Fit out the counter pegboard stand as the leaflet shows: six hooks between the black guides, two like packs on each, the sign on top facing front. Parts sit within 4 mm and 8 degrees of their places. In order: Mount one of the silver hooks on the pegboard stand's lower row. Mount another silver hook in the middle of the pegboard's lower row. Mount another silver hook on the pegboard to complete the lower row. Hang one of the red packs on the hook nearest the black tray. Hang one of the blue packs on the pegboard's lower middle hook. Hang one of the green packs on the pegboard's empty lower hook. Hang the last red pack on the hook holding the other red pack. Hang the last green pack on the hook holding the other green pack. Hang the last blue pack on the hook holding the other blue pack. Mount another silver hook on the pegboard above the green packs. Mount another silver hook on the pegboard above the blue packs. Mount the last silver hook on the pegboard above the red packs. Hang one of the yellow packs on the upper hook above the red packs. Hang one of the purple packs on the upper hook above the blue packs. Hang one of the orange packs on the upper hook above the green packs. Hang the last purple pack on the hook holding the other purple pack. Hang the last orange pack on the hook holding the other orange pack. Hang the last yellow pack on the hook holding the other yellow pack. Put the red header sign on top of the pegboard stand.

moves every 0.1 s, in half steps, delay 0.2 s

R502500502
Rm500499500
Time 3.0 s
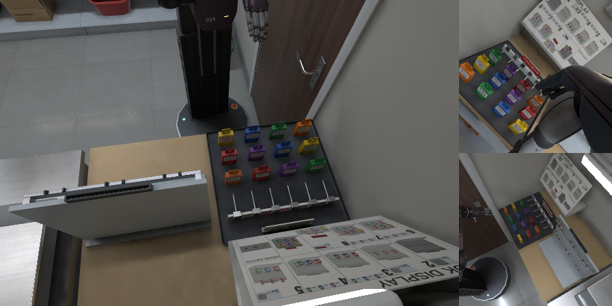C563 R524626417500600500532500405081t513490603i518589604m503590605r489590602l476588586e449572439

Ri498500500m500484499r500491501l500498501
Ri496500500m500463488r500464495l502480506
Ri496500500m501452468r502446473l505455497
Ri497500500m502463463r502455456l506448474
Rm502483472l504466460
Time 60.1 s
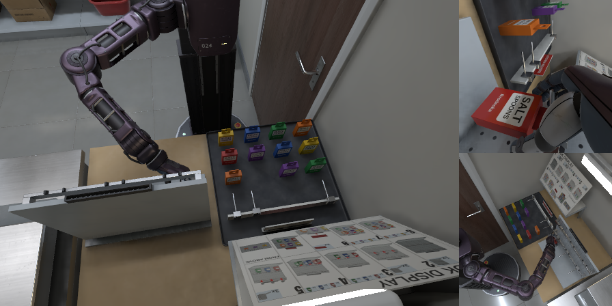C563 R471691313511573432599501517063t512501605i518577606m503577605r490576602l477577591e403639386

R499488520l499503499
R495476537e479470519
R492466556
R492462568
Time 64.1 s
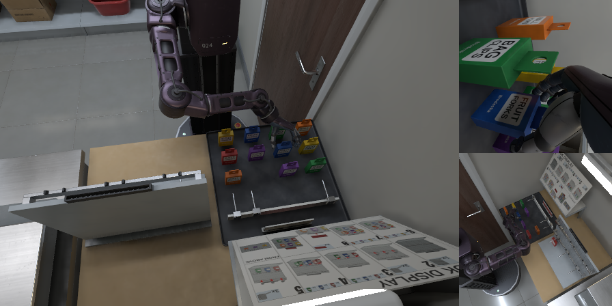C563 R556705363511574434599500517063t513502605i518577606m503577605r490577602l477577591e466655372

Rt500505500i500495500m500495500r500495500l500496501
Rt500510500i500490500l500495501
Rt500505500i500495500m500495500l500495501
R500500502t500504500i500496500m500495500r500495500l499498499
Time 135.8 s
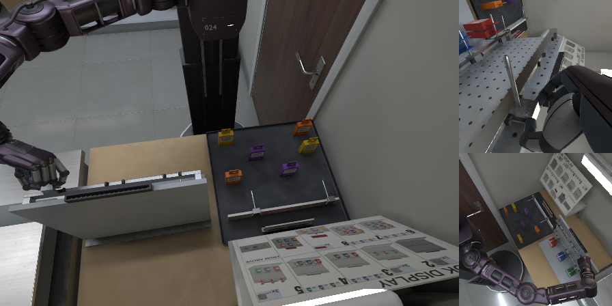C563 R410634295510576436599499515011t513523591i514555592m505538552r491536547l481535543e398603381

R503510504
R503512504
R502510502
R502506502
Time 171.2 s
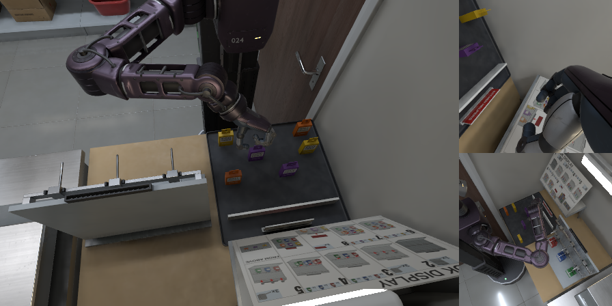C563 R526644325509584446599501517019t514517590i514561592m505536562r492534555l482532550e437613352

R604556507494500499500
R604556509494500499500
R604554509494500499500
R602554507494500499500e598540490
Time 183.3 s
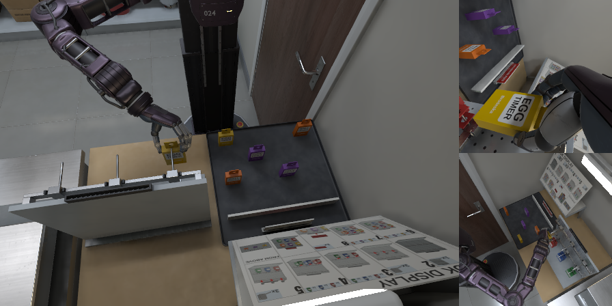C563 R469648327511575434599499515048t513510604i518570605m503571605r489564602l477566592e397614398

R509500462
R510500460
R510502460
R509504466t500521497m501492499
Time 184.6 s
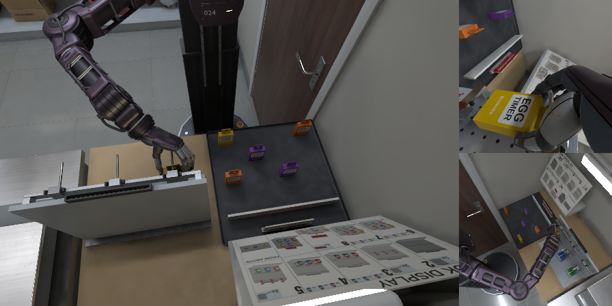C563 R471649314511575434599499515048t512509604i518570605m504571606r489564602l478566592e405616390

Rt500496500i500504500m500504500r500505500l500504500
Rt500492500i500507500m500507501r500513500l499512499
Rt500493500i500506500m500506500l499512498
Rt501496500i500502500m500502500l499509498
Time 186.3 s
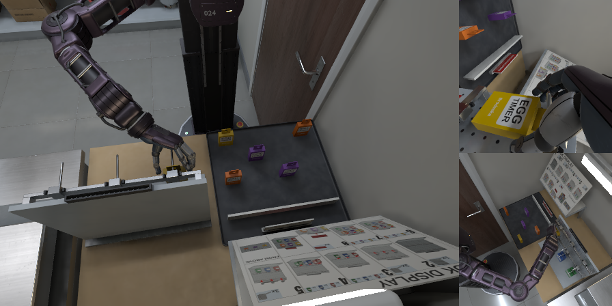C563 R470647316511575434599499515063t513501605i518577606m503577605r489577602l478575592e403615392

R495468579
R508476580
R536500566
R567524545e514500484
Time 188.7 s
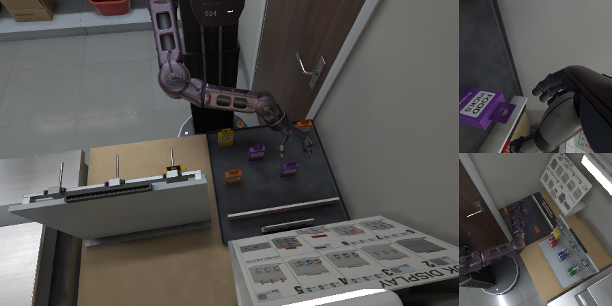C563 R559691345510575434599500516063t513501605i518577606m503577605r489577602l478575592e468645381

hold
hold
R500500502
R500510500
R500526498
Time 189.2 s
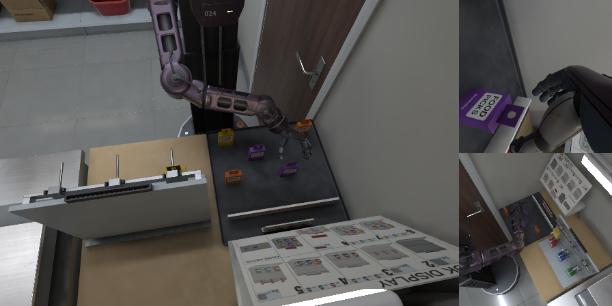C563 R559692345510574434599500516063t513501605i518577606m503577605r489577602l478575592e468646382

R501540496500498498500
R501548496
R501550496
R501544496
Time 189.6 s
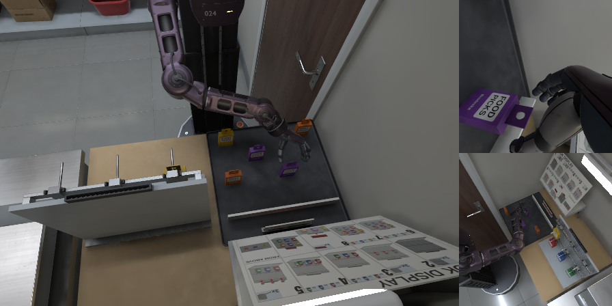C563 R559698344511574434599500516063t513501605i518577606m503577605r489577602l478575592e469649384

R502532498
hold
hold
hold
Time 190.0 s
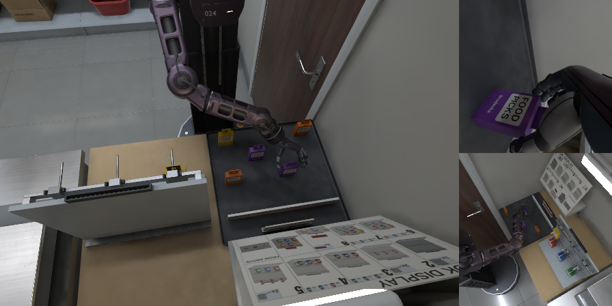C563 R559706343512574434599499517063t513501605i518577606m503577605r489577602l478575592e471652386

Rt500510500i500490500m500495500r500490500l499496500
Rl499496500
Rt500504500i500496500m500495500r500496500l499497500
Rt500498500i500503500m500495500r500498500l499500499
Rt500502500i500500499m500499500r500498500l499500498
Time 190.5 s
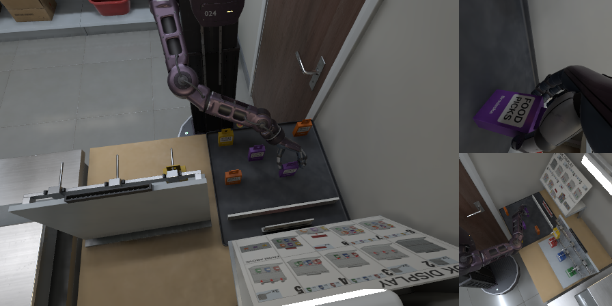C563 R559706343512574434599499517052t513507605i518571606m503572606r489569602l477569593e471652386

Rt500512499i500495499m500498499
Rt501521497i499490499m500497499
Rt501522497i499489500m501495499
Rt501521497i499486499m501491499r500497500l500498500
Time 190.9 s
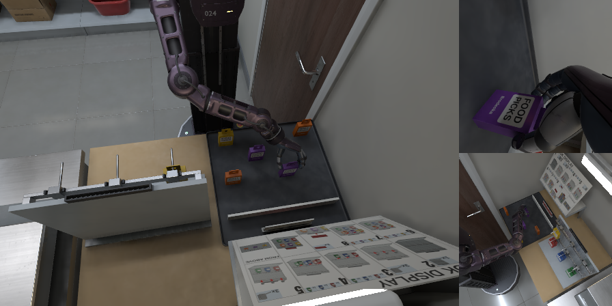C563 R559706343512574434599500517050t513508605i518571605m503571605r489567603l477568592e471652386

Rm500490499l500497500
R500500502
hold
hold
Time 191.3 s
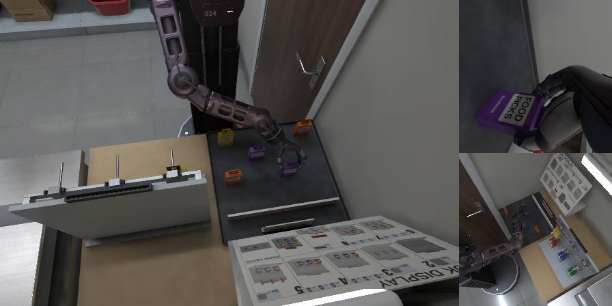C563 R559706343512574434599500517048t513510604i517571605m503571605r489565603l477566591e471652386

R500478502
R500452502
R500420502
R498398502e481446464
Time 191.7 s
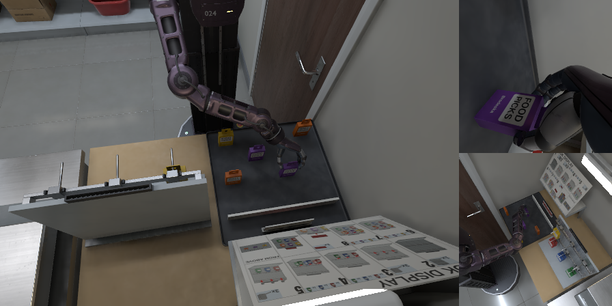C563 R559705343511574434599500517048t513510605i517571605m503571605r489564603l477566591e471651385

R490384499
R476388500
R443410496
R410438495
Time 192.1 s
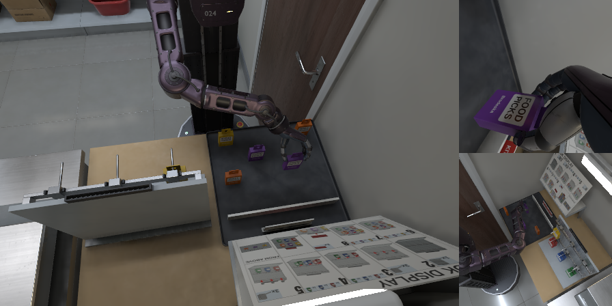C563 R558686343512574434599499517048t513510605i517571605m503571605r489564603l477566591e467642379

R386460492
R379470491
R379472489
R381474491
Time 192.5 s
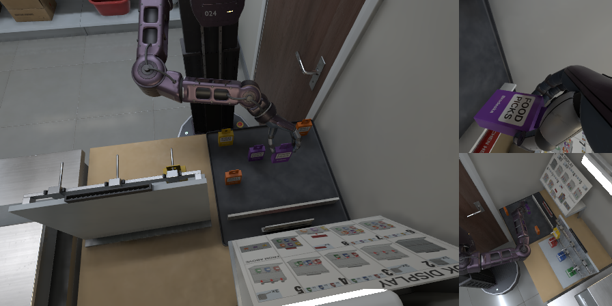C563 R540672342512574434599499517048t513510605i517571605m503571605r489564603l477566591e444633376

R381474491
R379474491500502502500t500521497i501486499e393454532
R381474489
R379472489
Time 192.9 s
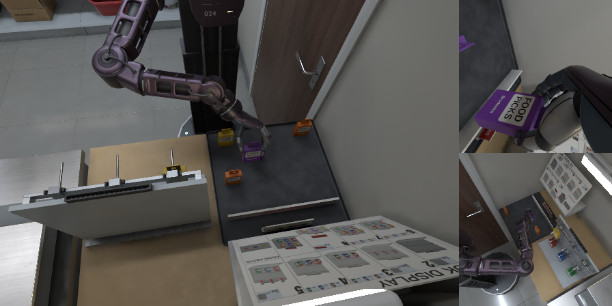C563 R519667340512574434599499517048t513510605i517571605m503571605r489564603l477566591e427629379

R381472487
R381472485
R380470483
R382468483
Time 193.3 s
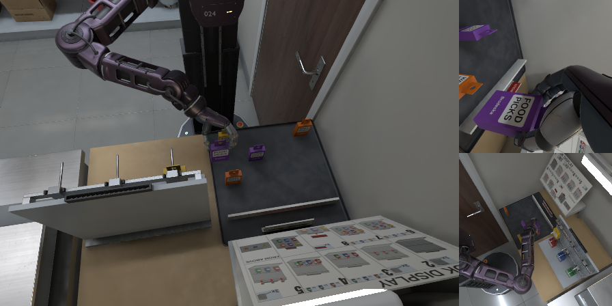C563 R492661337511574434599500516048t512509605i518570606m503571605r489564603l477566591e404618391

R384468481
R386468478
R386468478
R388468480t502522496i499488498
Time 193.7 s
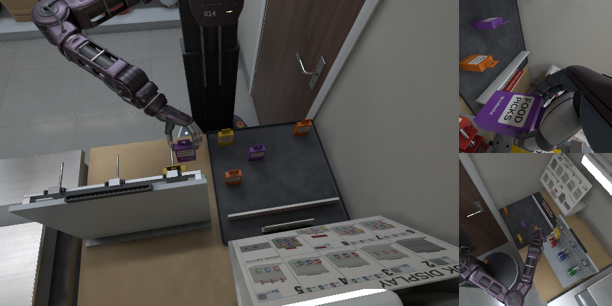C563 R469655334511574434599500516048t512509605i518570606m503571605r489564603l477566591e393613403

R390470480
R400472478
R424482475
R454490472e501494496
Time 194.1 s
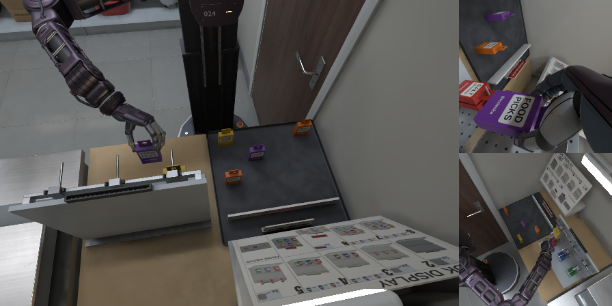C563 R446649329511574434599500516048t512510605i518570605m503571605r489564603l477566591e388612411

R481496481
Rt502520497m501492499
hold
hold
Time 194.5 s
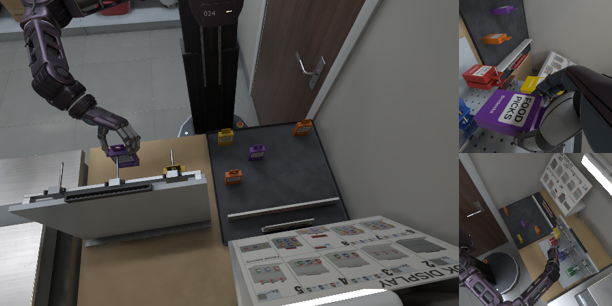C563 R437647325511574434599500516048t512510605i518570605m503571605r489564603l477566591e388612410

hold
R503500490
R504500475
R507500465498500498500
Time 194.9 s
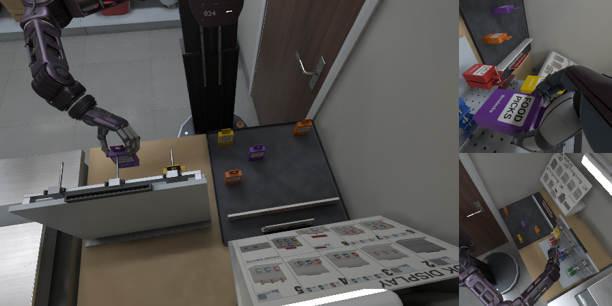C563 R437647325511574434599500516048t513510605i518570605m504571606r489564603l477566591e388612410

R510502460
R510502456
R511502452
R509504454
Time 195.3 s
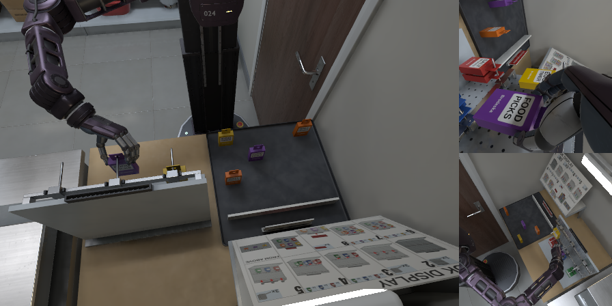C563 R438648317512574433599499516048t513510605i518570605m504571606r489564603l477566591e393613403

R509506464
R505504481
R503500495
hold
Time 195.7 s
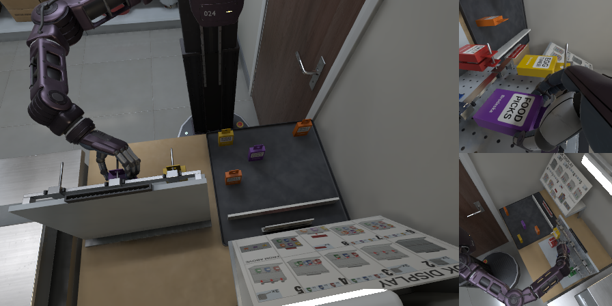C563 R439649309512574433599499516048t513510605i518570605m504571606r489564603l477566591e398614396

hold
Rt500515498i500491500m500494499
Rt500505500i500497500m500498500
Rt500499500i500501500m500501500r500501500l500501500
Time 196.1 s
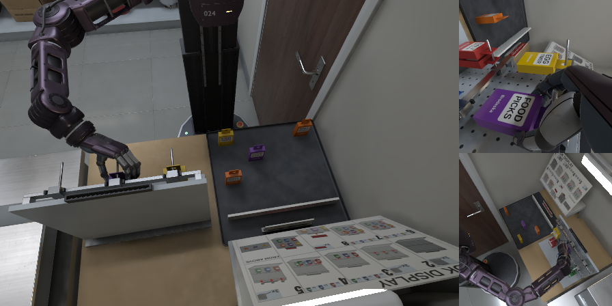C563 R439649309512573433599499516048t513510605i518570605m504571606r489564603l477566591e398614396

Rt500497500i500503500m500503500r500504500l500503500
Rt500496500i500505500m500505500r500506500l500505500
Rt500492500i500507500m500507500r500512500l500511499
Rt500494500i499504500m500504500l500508500
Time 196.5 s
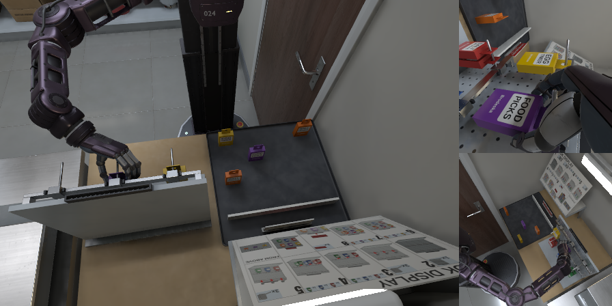C563 R439649308512573433599499516055t513506605i518574605m504574606r489567603l477568591e398614396

Rt500497500i499501500m500501500
hold
Rt499501500i500499500l500501499
hold
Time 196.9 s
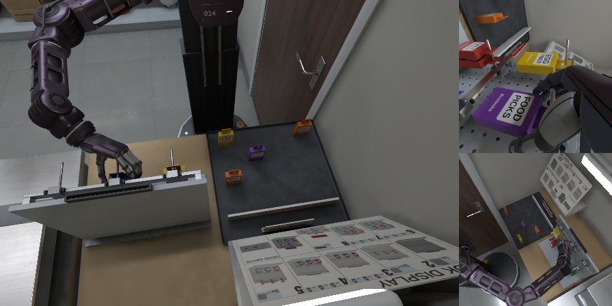C563 R439649308511573433599499516064t513501605i517577605m504577606r489577603l477577591e398614396

hold
R499488518
R497476537
R494466555
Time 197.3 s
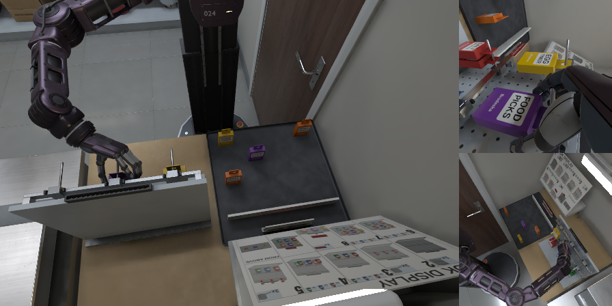C563 R439649309511573433599499516063t512502605i517577605m504577606r489577603l478575592e398614397

R492464568
R495464579
R506472586
R538492577
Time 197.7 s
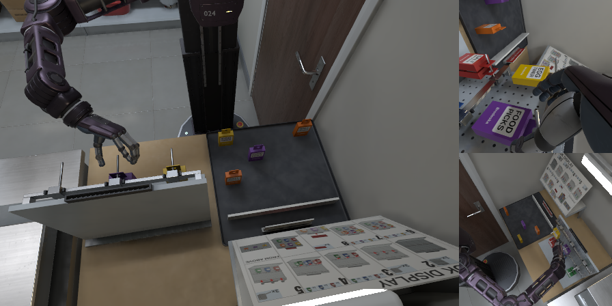C563 R438643319511573433599500516063t512502605i517577605m504577606r489577603l478575592e392612404

R570512563500500500500
R594526551
R602532546498498500500e504498487
R606532545e511500478
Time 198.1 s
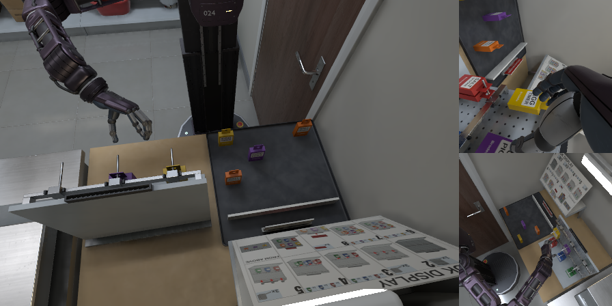C563 R448643335510573432599500515063t512502605i517577605m504577606r489577603l478575592e386611413

R606532547e519504467
R606532547500500498500e524510460
R606532547e532514453
R608532547498500498500e541522446
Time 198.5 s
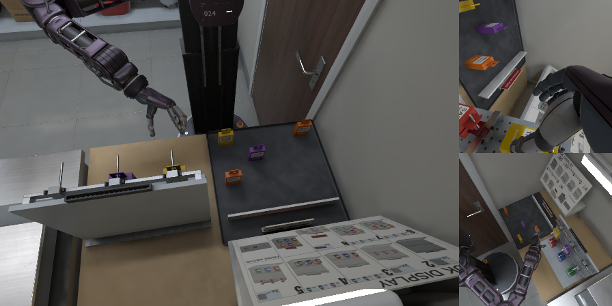C563 R466649342511572432599500516063t512502605i518577605m504577606r489577603l478575592e388611409

R606532545
R606532545
R604532546498500500500
R604532546
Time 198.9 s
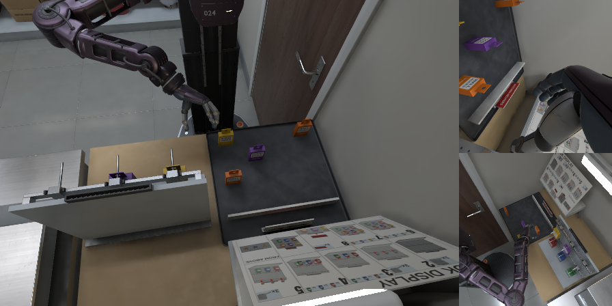C563 R490656352511572431599500516063t512502605i518577605m504577606r489577603l478575592e399618395

R604532546
R606532547498500498500
R606532547
R604532547e606552466
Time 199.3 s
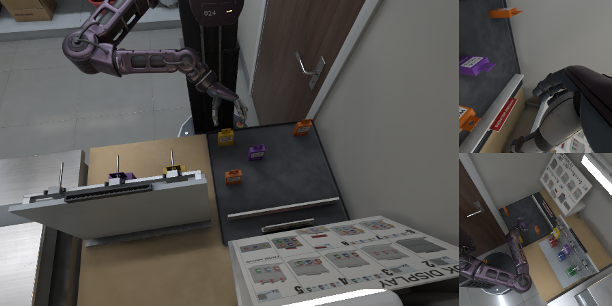C563 R510663360511571430599500516063t512502605i518577605m504577606r489577603l478575592e417629384

R604532547498498500500
R604532546
R604532547498500500500
R604532547
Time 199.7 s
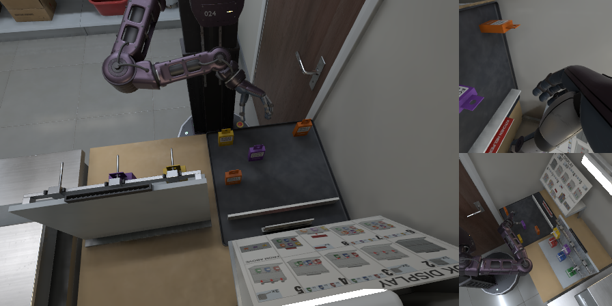C563 R528668368512570430599500516063t512502605i518577605m504577606r489577603l478575592e433637380

R604532547498500498500
R604532547
R604532547496498499500e607526529
R604532546e606518533
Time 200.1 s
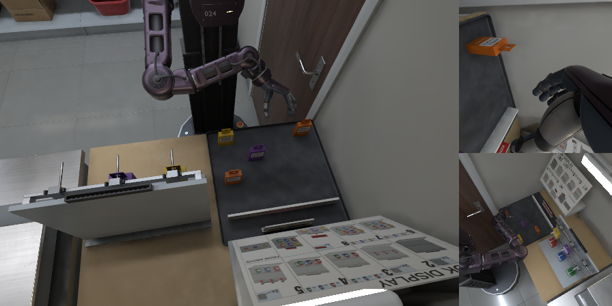C563 R551676378511570429599500516063t512502605i518577605m504577606r489577603l478575592e461649382

R602534546
R593544541
R576554535e566542561
R546554522e536542551
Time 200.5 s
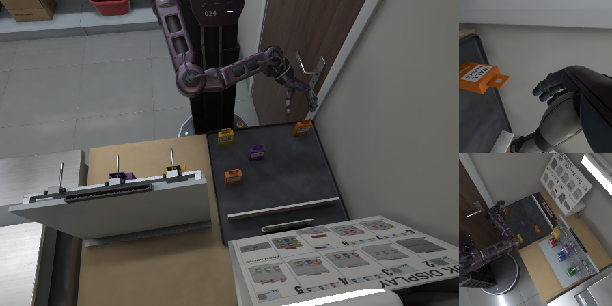C563 R569682385512569428599500516063t512502605i518577605m504577606r489577603l478575592e477651387

R520546511
R504528501498500500500
hold
hold
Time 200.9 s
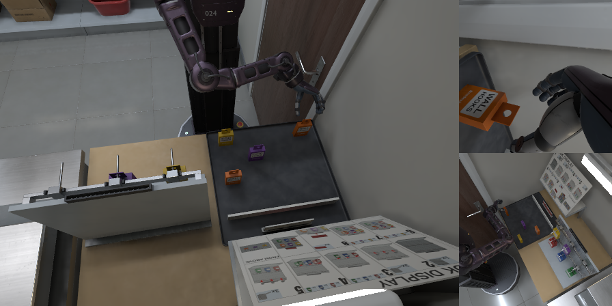C563 R577692389512568428599500516063t512502605i518577605m504577606r489577603l478575592e486659397

hold
R498500500
R498502500
R500518498
R499534496e492520517
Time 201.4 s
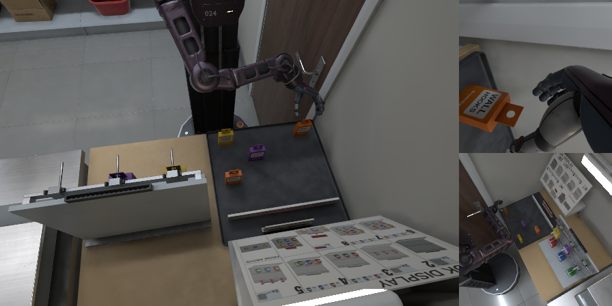C563 R577692389511568428599500516063t512502605i518577605m504577606r489577603l478575592e486659397

R501548494500498498500e490532528
R501552492e490530528
R501548494
R499538496500500500500
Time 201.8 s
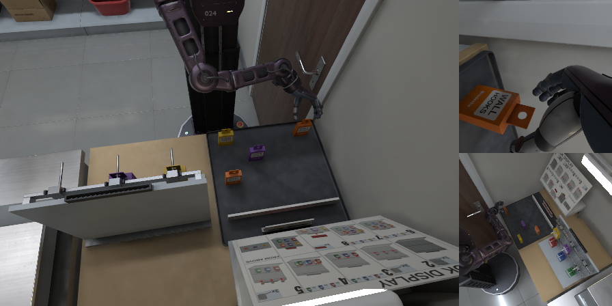C563 R577699388512568428599500516063t512502605i518577605m504577606r489577603l478575592e484663401

R500524498
hold
hold
Rt500505500i500495500m500494500r500495500l499497500
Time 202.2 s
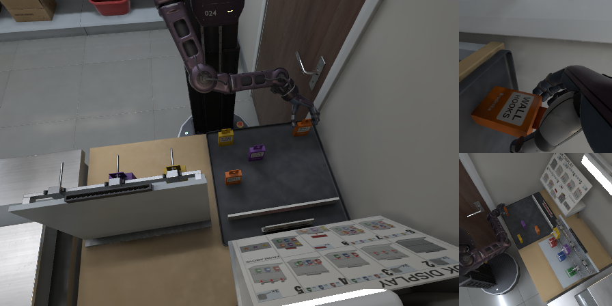C563 R577706387512568428599500517063t512502605i518577605m504577606r489577603l478575592e484665403

Rt500510500m500490500r500491500l499496500
Ri500495500m500495500r500496500l499497500
Rt500503500i500495500m500495500r500496500l499500499
Rt500499500i500499500m500499499r500495500l499499498
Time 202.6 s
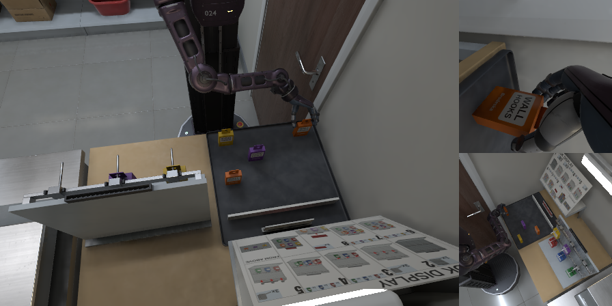C563 R577706387512568428599500517052t512507605i517573605m504571606r489571603l478570593e484665403

Rt501507500i500496500m500496499l499499498
Rt501517498i500493500m500495499
Rt501523497i500490500m500494499
Rt501521497i500490499
